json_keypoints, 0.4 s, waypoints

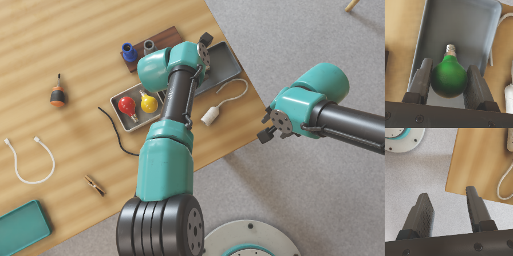R 555 -156 127, -9 25 -97, 87 49 5, 46. L 769 -32 41, 10 -49 -86, -98 -20 0, 44. Camera 491 86 964, 15 -6 -99, -36 -93 0
{"right": {"points": [565.8, -185.3, 242.7, 526.5, -172.0, 125.4, 584.0, -139.5, 128.5]}, "left": {"points": [756.1, 27.4, 145.0, 737.4, -38.1, 41.2, 799.7, -25.6, 41.5]}}

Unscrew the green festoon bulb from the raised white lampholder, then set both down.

{"right": {"points": [566.5, -185.1, 242.6, 527.0, -171.8, 125.3, 584.5, -139.3, 128.3]}, "left": {"points": [755.3, 31.6, 140.0, 739.5, -33.1, 36.1, 795.8, -21.8, 36.4]}}
